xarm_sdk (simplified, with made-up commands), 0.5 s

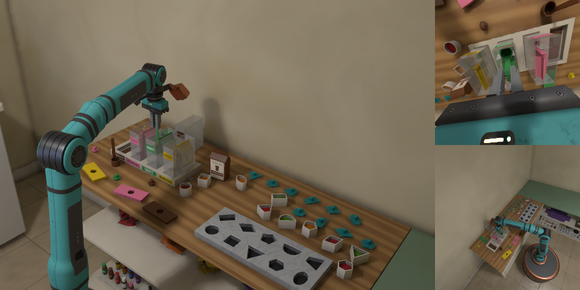R 563 364 214, 0 0 -100, -35 94 0, 13. Base. Camera -104 -1220 1103, 45 74 -50, 86 -51 2
arm.set_servo_cartesian([563.1, 363.6, 214.4, 179.8, 0.0, -159.5])
arm.set_gripper_position(102)
base.move(0.0, 0.0, 0.0)

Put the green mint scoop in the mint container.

arm.set_servo_cartesian([563.2, 363.9, 147.1, 179.8, 0.1, -159.5])
arm.set_gripper_position(74)
base.move(0.1, 0.0, 0.0)
